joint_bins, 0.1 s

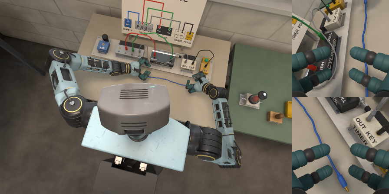R joints -11 39 -7 111 63 -53 37, 457 -202 91, 48 55 -69, 84 -52 17, 25, tips 19 -20 109, 19 21 109, -19 20 109, -19 -20 109. L joints 73 46 -124 98 64 19 56, 466 46 99, 38 -84 -39, -84 -14 -53, 23, tips 19 20 109, 19 -20 109, -19 -20 109, -19 20 109. Torso joints 806. Base. Camera 1 -36 1136, 27 6 -96, 24 -97 0

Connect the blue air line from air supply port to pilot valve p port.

138 131 120 126 123 116 130 55 128 128 128 128 128 128 128 128 128 128 128 128 121 130 144 131 125 104 124 53 128 128 128 128 128 128 128 128 128 128 128 128 128 128 128 128
